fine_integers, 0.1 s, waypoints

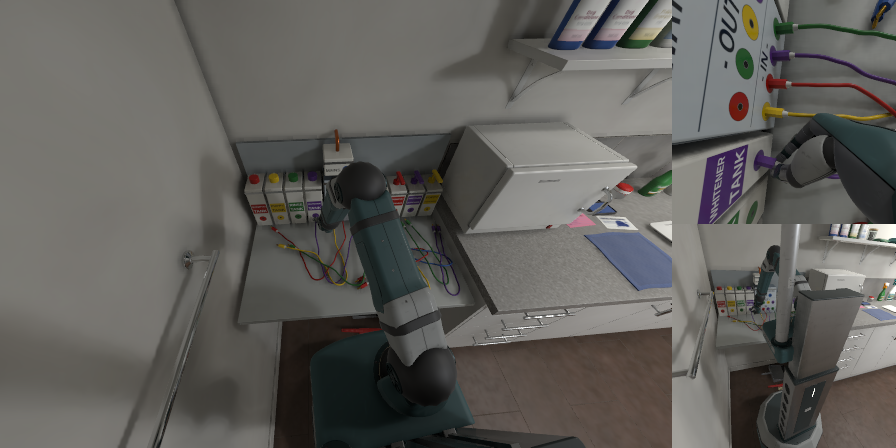R 691 133 904, 74 54 -40, -7 -53 -84, 0, tips 13 38 124, 16 58 127, 6 44 70. Base. Head -10 49. Camera 13 160 1661, 64 -11 -76, -17 -99 0
69124,13343,90409,-20141,5586,-8544,0,1343,3801,12440,1553,5833,12661,610,4399,7020,0,0,0,-1689,8608

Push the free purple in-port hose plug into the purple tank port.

68729,13410,90209,-20063,5375,-8678,194,1551,3212,12438,1548,6062,12577,610,4399,7220,21,0,0,-1712,8611
